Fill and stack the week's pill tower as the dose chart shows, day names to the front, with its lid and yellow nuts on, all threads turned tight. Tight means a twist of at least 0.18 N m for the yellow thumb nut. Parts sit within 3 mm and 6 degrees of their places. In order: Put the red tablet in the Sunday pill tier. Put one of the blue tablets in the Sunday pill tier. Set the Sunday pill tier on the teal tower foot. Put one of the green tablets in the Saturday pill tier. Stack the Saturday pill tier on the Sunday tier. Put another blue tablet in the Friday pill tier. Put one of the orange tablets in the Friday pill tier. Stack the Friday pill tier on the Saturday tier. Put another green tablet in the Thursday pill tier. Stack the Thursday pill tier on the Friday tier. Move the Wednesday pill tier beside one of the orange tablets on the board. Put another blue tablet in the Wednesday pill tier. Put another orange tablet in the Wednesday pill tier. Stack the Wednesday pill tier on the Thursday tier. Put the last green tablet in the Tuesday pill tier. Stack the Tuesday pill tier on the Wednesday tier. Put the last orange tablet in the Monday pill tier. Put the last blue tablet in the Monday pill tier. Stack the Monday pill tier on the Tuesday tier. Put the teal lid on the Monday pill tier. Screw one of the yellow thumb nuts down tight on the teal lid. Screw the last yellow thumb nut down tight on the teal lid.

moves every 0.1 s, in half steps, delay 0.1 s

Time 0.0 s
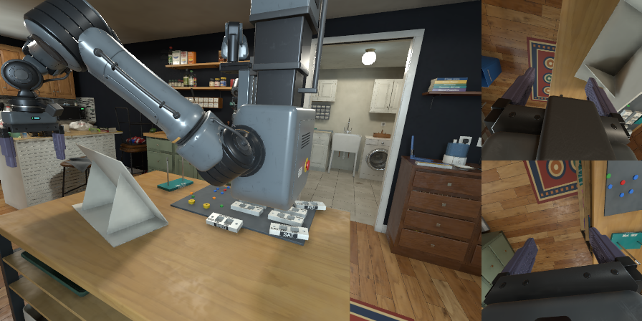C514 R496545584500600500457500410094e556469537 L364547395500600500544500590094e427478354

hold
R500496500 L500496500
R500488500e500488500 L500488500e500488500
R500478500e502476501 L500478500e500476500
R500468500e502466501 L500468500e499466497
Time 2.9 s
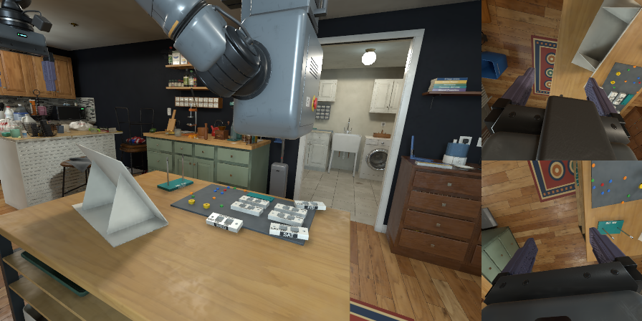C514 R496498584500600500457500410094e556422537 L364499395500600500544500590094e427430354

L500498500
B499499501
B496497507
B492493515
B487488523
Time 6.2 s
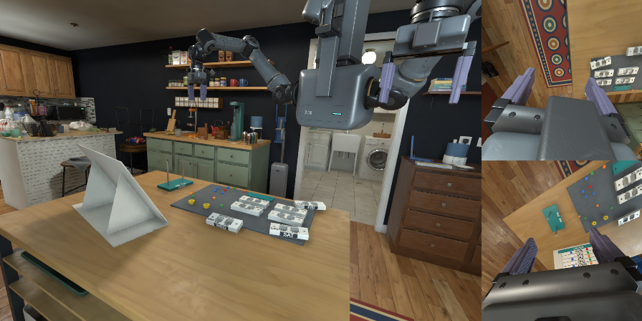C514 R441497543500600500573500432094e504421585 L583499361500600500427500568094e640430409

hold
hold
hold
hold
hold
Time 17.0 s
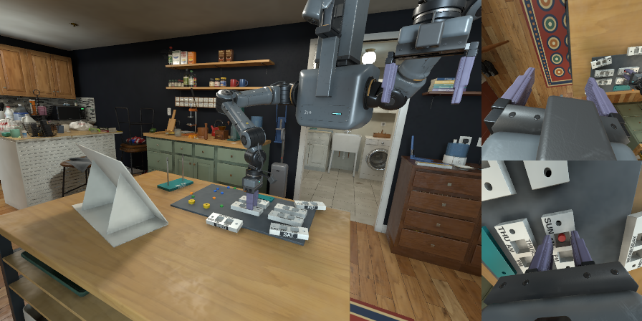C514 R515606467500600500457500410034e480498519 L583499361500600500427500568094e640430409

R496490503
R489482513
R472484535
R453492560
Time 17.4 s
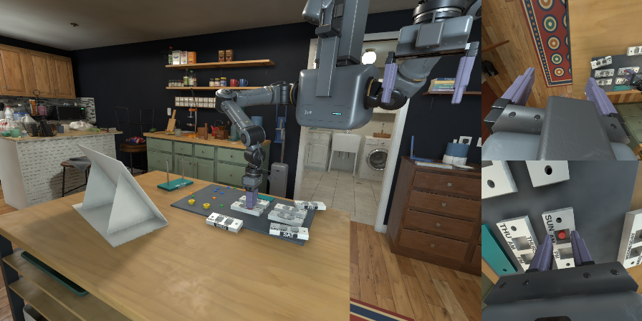C514 R513604469500600500457500410034e478496524 L583499361500600500427500568094e640430409

R439496575
R436498580
R436498582e474482594
R436498582e480480595
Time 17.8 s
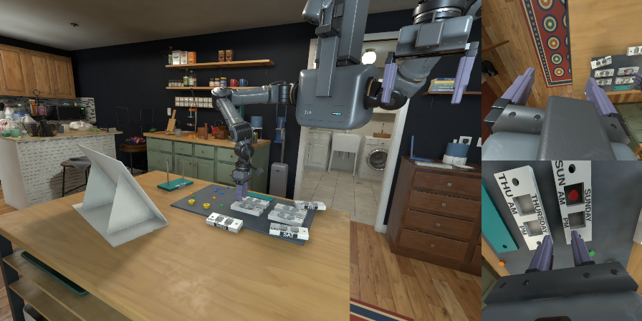C514 R500603486500600500457500410034e471493544 L583499361500600500427500568094e640430409

R435498584e487480596
R436500582
R438502577
R447506568
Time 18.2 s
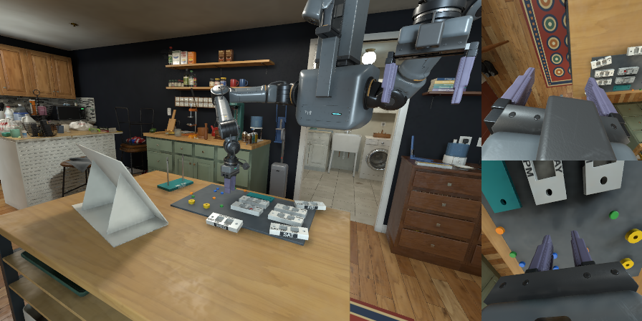C514 R486603505500600500457500410034e470489564 L583499361500600500427500568094e640430409

R465512545
R483516521
R496512505
R499504502
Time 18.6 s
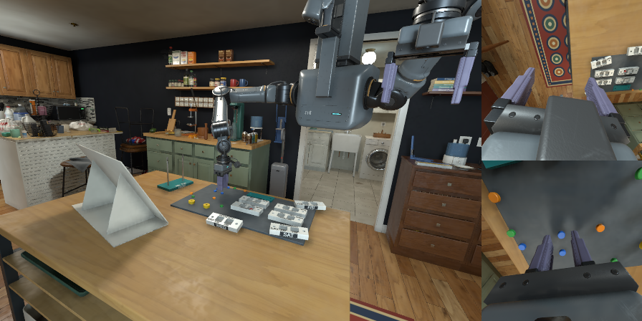C514 R479605513500600500457500410034e471490571 L583499361500600500427500568094e640430409

hold
hold
R500510500
R500518500
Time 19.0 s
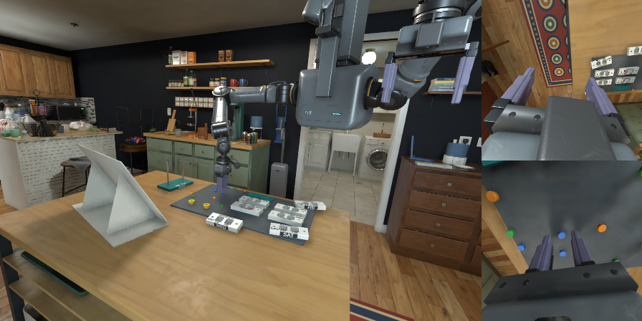C514 R479606513500600500457500410034e471490570 L583499361500600500427500568094e640430409

R500522500
R498520499
R500512500
hold
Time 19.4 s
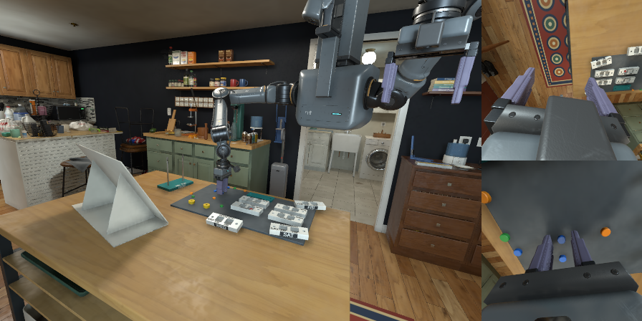C514 R479610513500600500457500410034e471492569 L583499361500600500427500568094e640430409

hold
R500500500500502500479
hold
hold
hold
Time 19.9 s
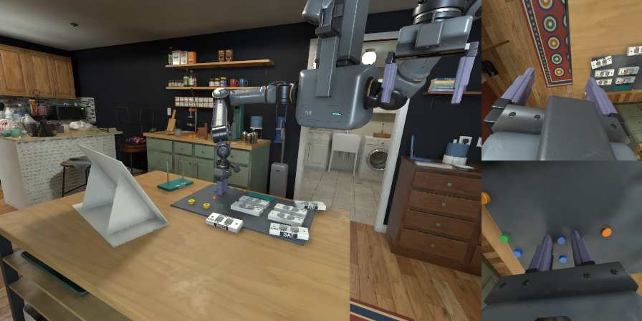C514 R479610513500600500456500410034e471492569 L583499361500600500427500568094e640430409

hold
hold
hold
hold
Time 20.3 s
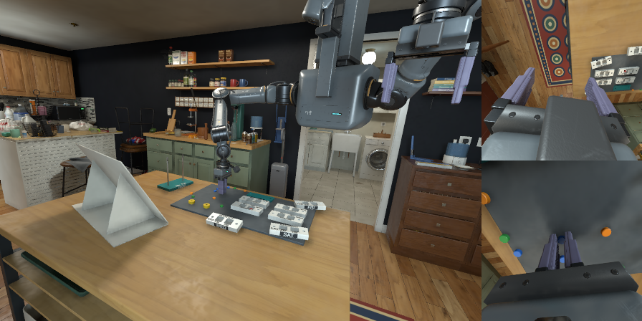C514 R479610513500600500456500410014e471492569 L583499361500600500427500568094e640430409

R500486500
R502474496
R515468474
R534470448
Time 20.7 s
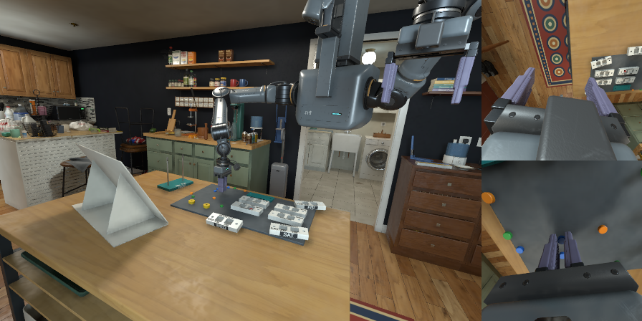C514 R481606511500600500456500410014e470491568 L583499361500600500427500568094e640430409

R547480427e496496427
R555492415e500500404
R559498411
R558500413500498500500
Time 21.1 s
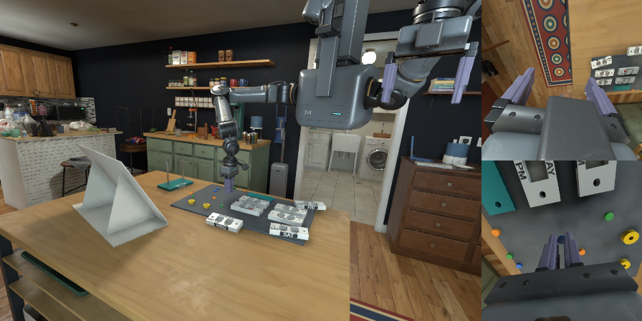C514 R492603493500600500456500410014e470491549 L583499361500600500427500568094e640430409

R555502414
R555504415
R545506431
R533510451
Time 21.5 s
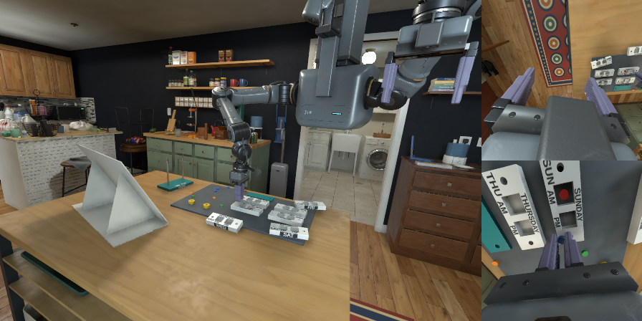C514 R503604475500600500457500410014e475495530 L583499361500600500427500568094e640430409

R516514477
R506514492498500499500
R498510499
hold
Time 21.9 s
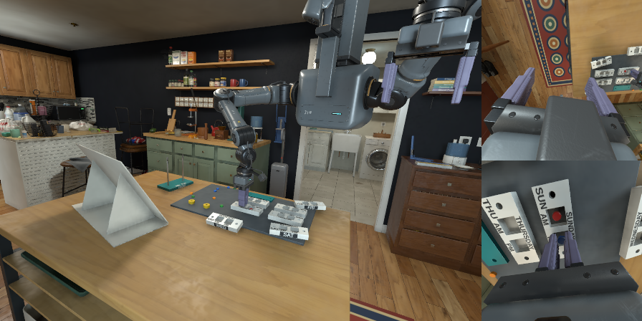C514 R505606472500600500457500410014e477497527 L583499361500600500427500568094e640430409

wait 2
R500500500500500500540
R500500500500500500540
R500500500500500500540
R500500500500500500540
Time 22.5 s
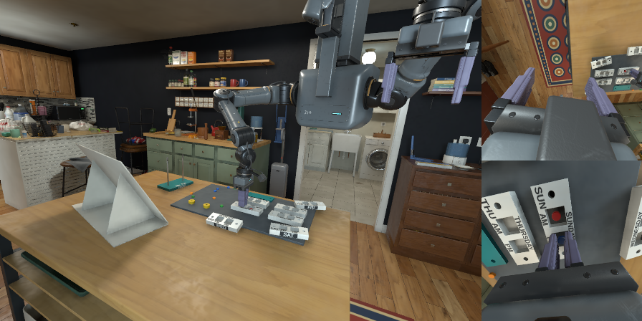C514 R505607472500600500457500410024e477497527 L583499361500600500427500568094e640430409

R500500500500500500533
hold
hold
hold
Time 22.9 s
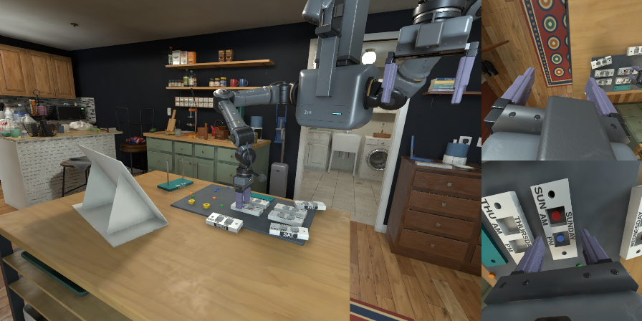C514 R505607472500600500457500410064e477497527 L583499361500600500427500568094e640430409

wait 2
R500498500500500500460
R500498500500500500460
R500498500500500500460
R502498501
R502496501500500496460
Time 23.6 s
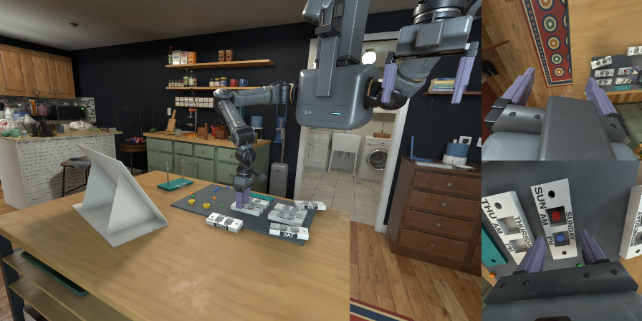C514 R505606472500600500457500410046e477497527 L583499361500600500427500568094e640430409

R501496498495500491461
R501496498493500488500
R505498498492500480500
R505498498489500477500
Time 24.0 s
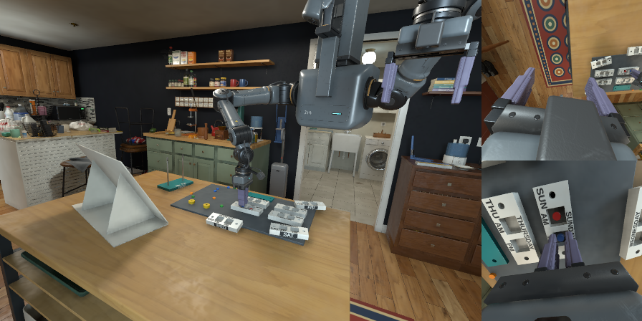C514 R506605472508600496457500410002e475497532 L583499361500600500427500568094e640430409

R505498498489500477500
R505496498489500477500
R504496497489500477500
R502498501489500477500
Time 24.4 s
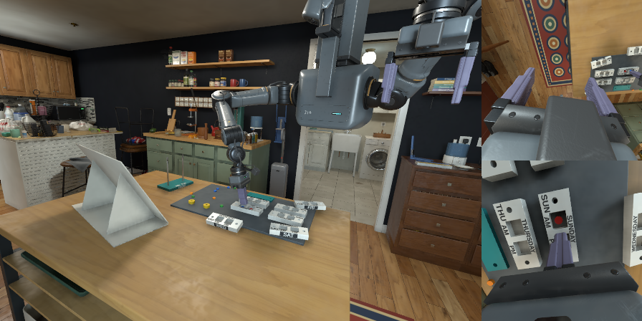C514 R507605471525596488457500410000e473499541 L583499361500600500427500568094e640430409

R503500499492500480500
R502500501494500486500
R502502501495500491500
R499508502
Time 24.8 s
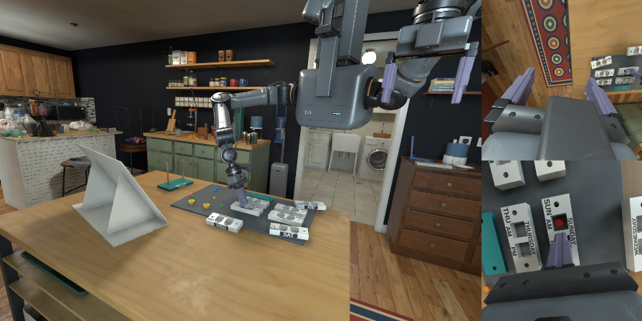C514 R507605471538591482457500410000e472500546 L583499361500600500427500568094e640430409

R500512500
R500514500
R500512500
R501506498
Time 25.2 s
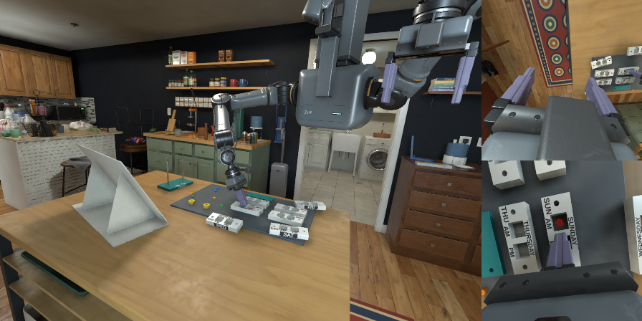C514 R507607471538591482457500410000e473502545 L583499361500600500427500568094e640430409

R502504496
R503504495
R503504495
hold
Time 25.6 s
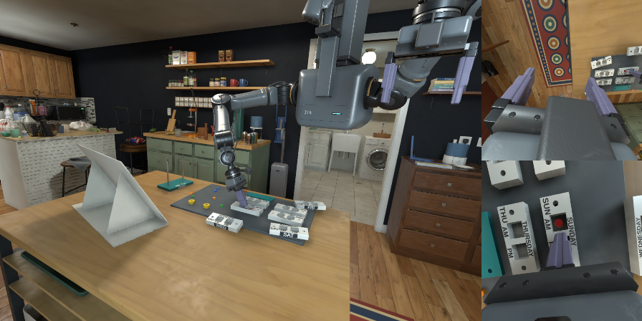C514 R507607471538591482457500410000e473502545 L583499361500600500427500568094e640430409

hold
R503498499
R503490499
R500486500
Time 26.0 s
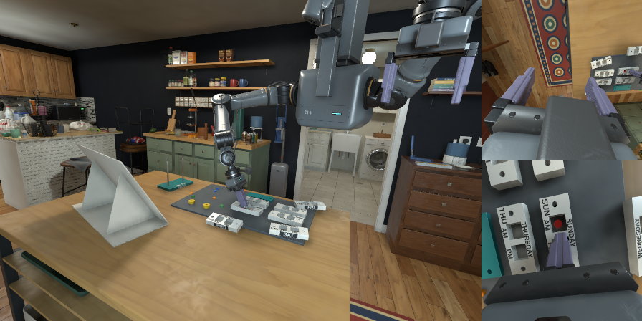C514 R508607470538591482457500410000e473501545 L583499361500600500427500568094e640430409

R499486502
R500492500
hold
hold
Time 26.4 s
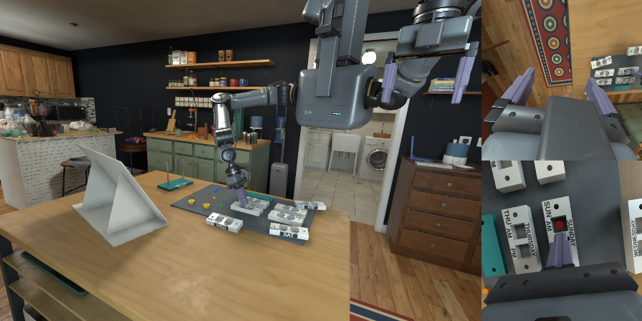C514 R508604470538591482457500410000e472500545 L583499361500600500427500568094e640430409

hold
R503500499501500503540
R505502498504500506540e501492489
R505502498505500512540e502486479
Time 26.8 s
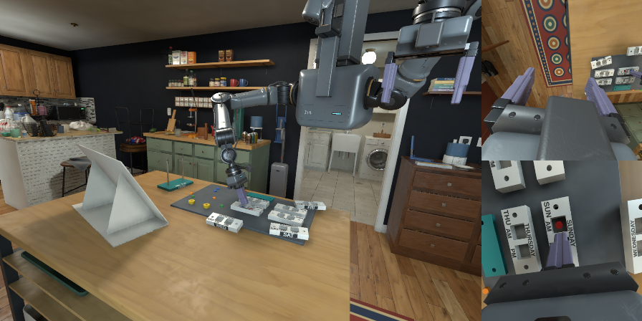C514 R508605470536592483456500410003e472500544 L583499361500600500427500568094e640430409

R504502497507500517540
R504502500509500522540
R503502499512500526532
R503504499514500527500
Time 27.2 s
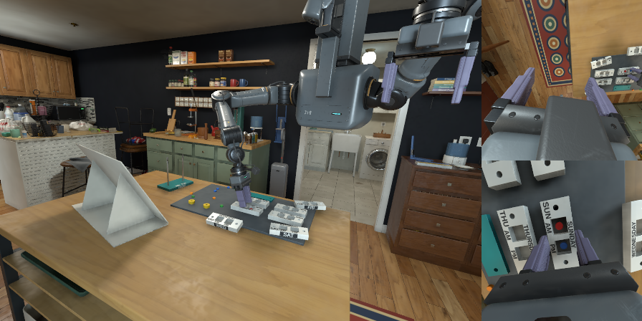C514 R509605470521597490456500410061e474497536 L583499361500600500427500568094e640430409

R503504499512500526500
R503500499511500523500
R503500499508500520500
R505502498506500514500
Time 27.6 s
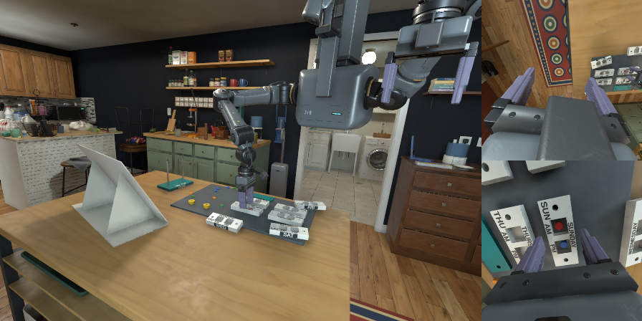C514 R510605469504600498456500410064e477496526 L583499361500600500427500568094e640430409

R506502501505500509500
R503510499
R500518500
R502518501
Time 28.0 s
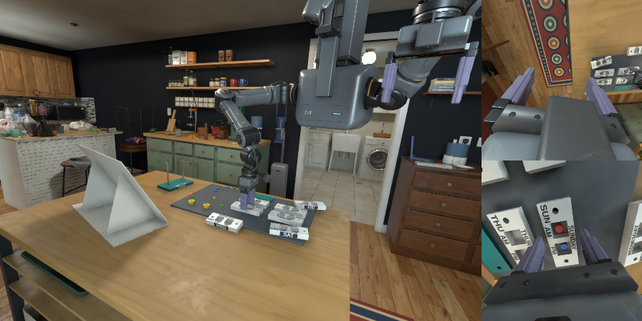C514 R510608469500600500456500410064e479498523 L583499361500600500427500568094e640430409

R502514501
R500508500
hold
hold
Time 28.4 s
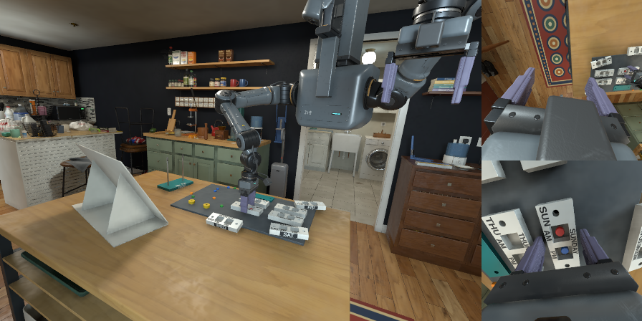C514 R511609469500600500457500410064e479499522 L583499361500600500427500568094e640430409

R500500500500500500476
hold
hold
hold
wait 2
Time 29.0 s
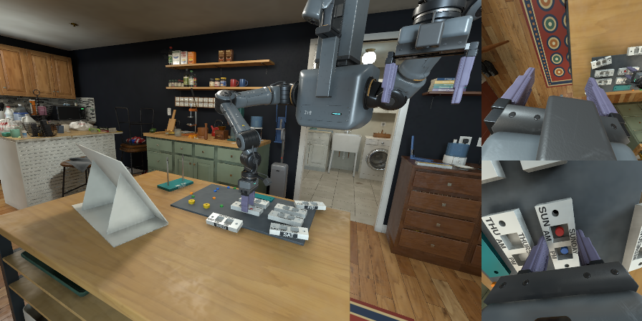C514 R510609470500600500457500410050e479499522 L583499361500600500427500568094e640430409

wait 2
R500488500
R495472502
R475458515500502500500
R456452532500506500500
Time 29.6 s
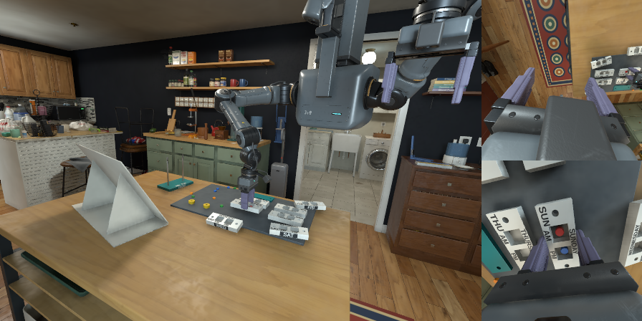C514 R508604471500600500456500410050e477495525 L583499361500600500427500568094e640430409

R434456544500518500500
R421462553503528499500
R417466557503538499500
R419468556500544500500
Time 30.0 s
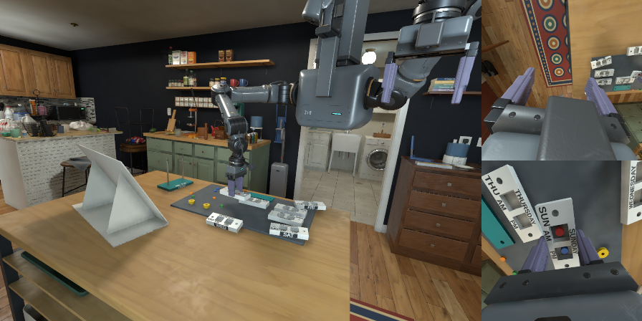C514 R492595482500600500439500421050e471489542 L583499361500600500427500568094e640430409

R418468558500548500500
R417468557500548500500
R415468556500546500500e497478574
R417468557500546500500
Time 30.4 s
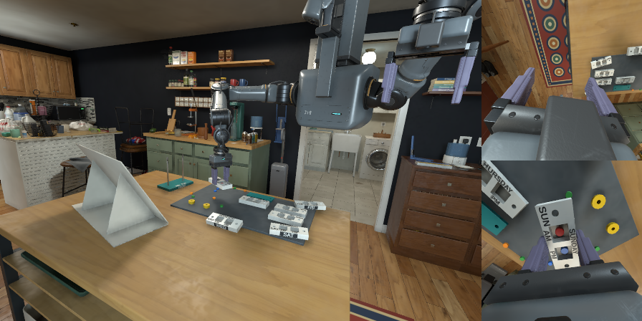C514 R474588495501600500415501448050e470485560 L583499361500600500427500568094e640430409

R417468555501546503500
R417470557502548501500
R416468555500548500500
R417468557500546500500
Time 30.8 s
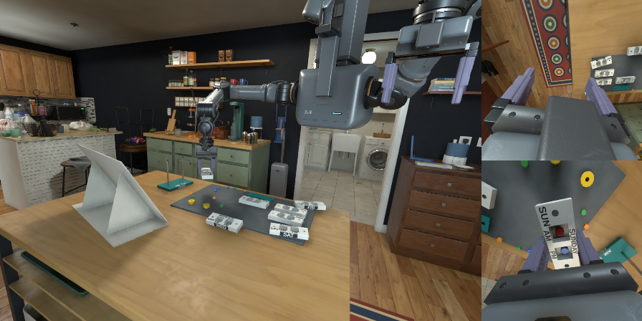C514 R455581508500600500402500483050e471483573 L583499361500600500427500568094e640430409

R418468558502546501500
R417466557502546501500
R417468555500546500500
R417468557499546502500
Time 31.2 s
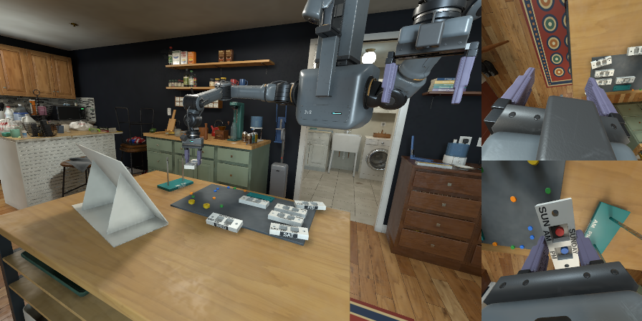C514 R437574521501600500402501518050e473482580 L583499361500600500427500568094e640430409

R417468557501546503500e503486504
R417468555502544501500e499482493
R422472551500534500500e497482483
R430478548500524500500e496486480
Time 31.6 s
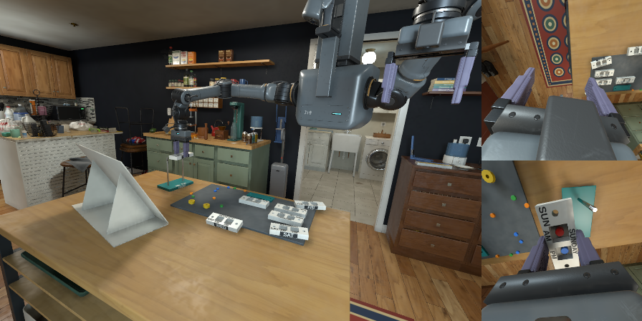C514 R419567534501600500413501548050e472479579 L583499361500600500427500568094e640430409

R451490532501514503500
R476504517
R493506505
R497502501
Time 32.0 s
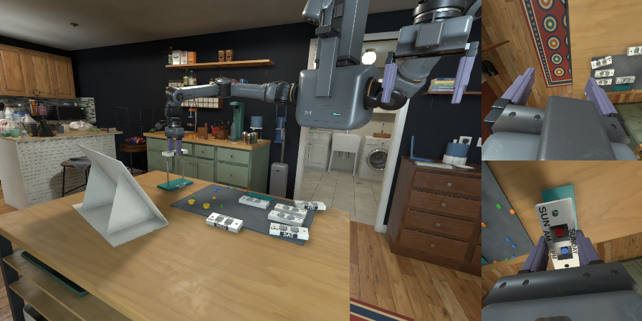C514 R412567538500600500416500554050e472478577 L583499361500600500427500568094e640430409

hold
hold
hold
R500504500
R503510499
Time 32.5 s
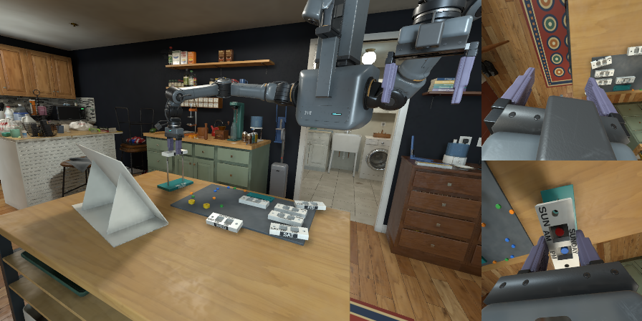C514 R412567538500600500416499554050e472478577 L583499361500600500427500568094e640430409

R503512499
R500510500
R498510499
R500512500
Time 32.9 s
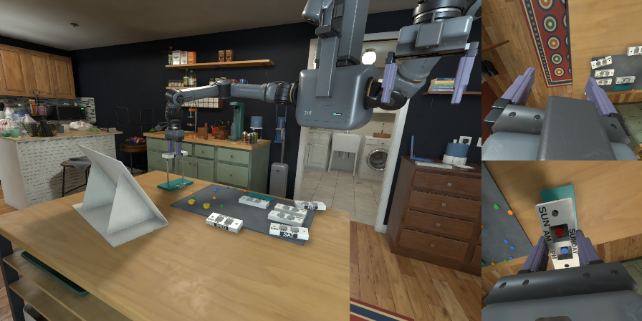C514 R412570538499600500416500554050e472479576 L583499361500600500427500568094e640430409

R500510500
R500510500
R500510500
R500510500
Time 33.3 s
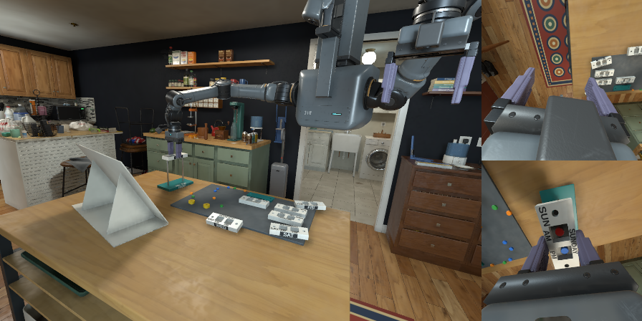C514 R412572538499600500416499554050e472480576 L583499361500600500427500568094e640430409

R500510500
R500510500
R500506500
R500500500
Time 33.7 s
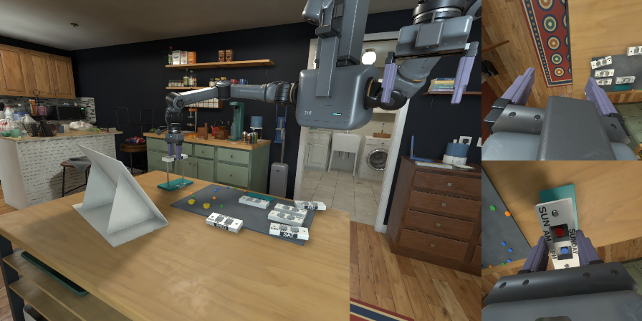C514 R412574538499600500416500554050e472481576 L583499361500600500427500568094e640430409

hold
hold
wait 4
R499500502501502498500
hold
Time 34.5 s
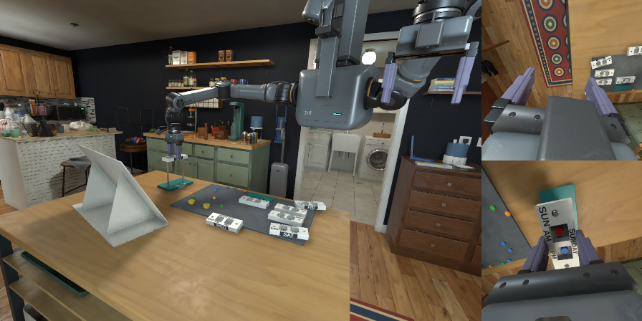C514 R412574538500600500416500554050e471481575 L583499361500600500427500568094e640430409

R499502502
hold
R500502500
hold
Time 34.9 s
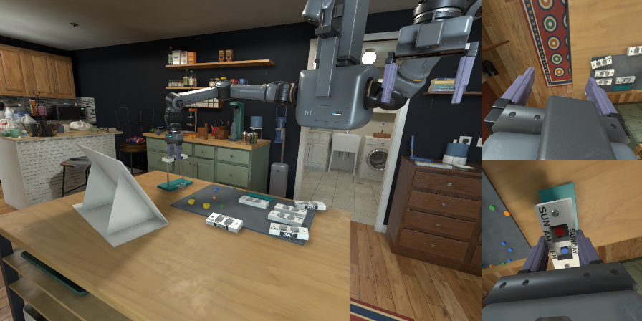C514 R412574539500600500416500554050e471481575 L583499361500600500427500568094e640430409

hold
R499500497
R501508498
R500520500
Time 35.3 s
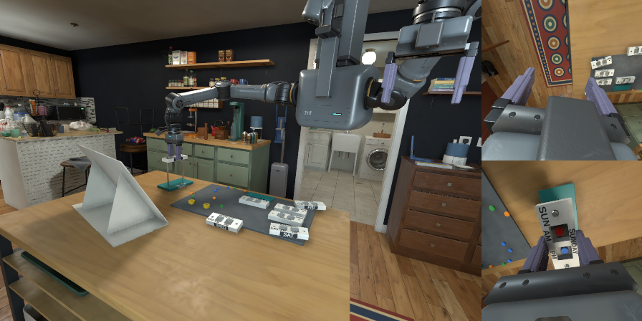C514 R412575538500600501416500554050e471482575 L583499361500600500427500568094e640430409

R500540500
R500558500
R500572500
R498578499
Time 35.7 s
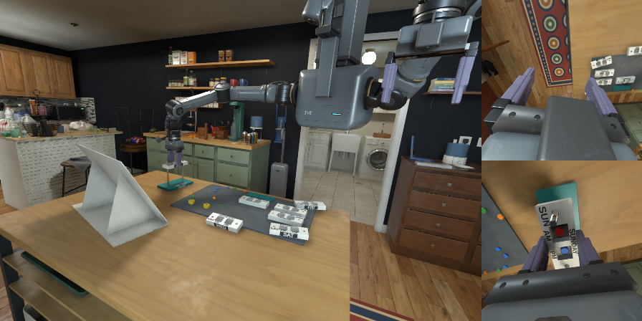C514 R412587538501600501416500554050e471487571 L583499361500600500427500568094e640430409

R500578500499500502500
R500574500
R500560500
R500542500
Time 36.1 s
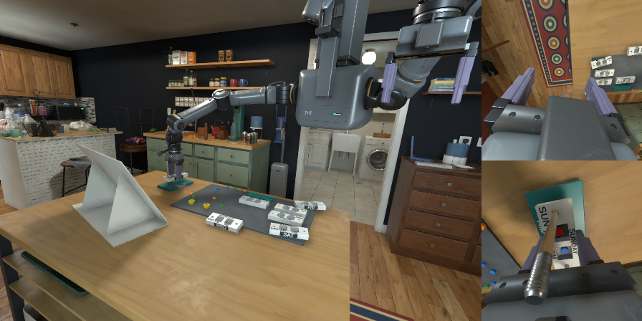C514 R412603538500600500416500554050e471496566 L583499361500600500427500568094e640430409

R500526500
R500516500
hold
hold
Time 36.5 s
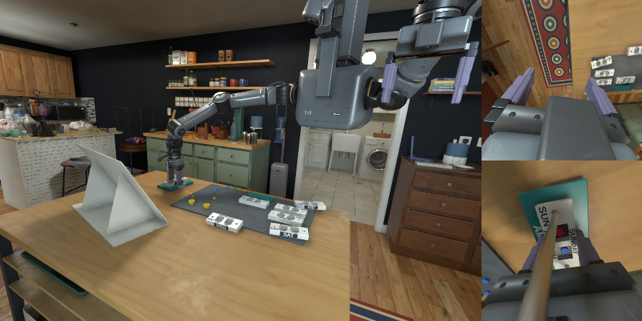C514 R412607538500600500416500554050e471498564 L583499361500600500427500568094e640430409

R500500500500500500512
hold
hold
hold
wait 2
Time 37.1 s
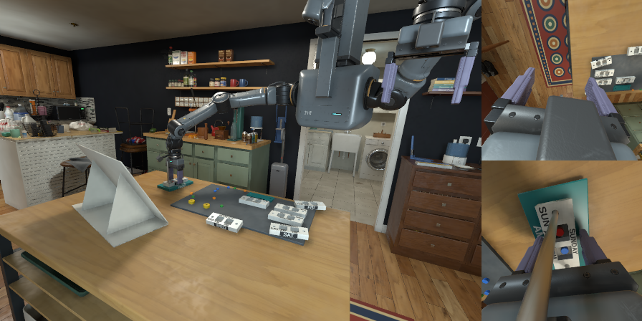C514 R412607538500600500416500554062e471498564 L583499361500600500427500568094e640430409

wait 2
R500486500
R500470500
R497444501
R500420500
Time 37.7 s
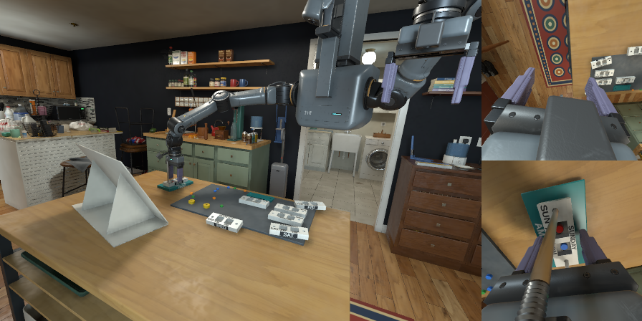C514 R412600538500600500416500554062e471494567 L583499361500600500427500568094e640430409

R500402500
R504398497
R513404486
R528420474501502498500e503460521
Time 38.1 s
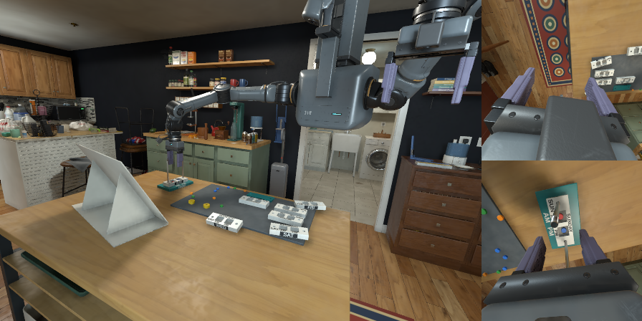C514 R414579537499600500416500554062e471484575 L583499361500600500427500568094e640430409

R551462454501510498500e503476512
R569504440500520500500
R579530434500530500500
R577534433500540500500
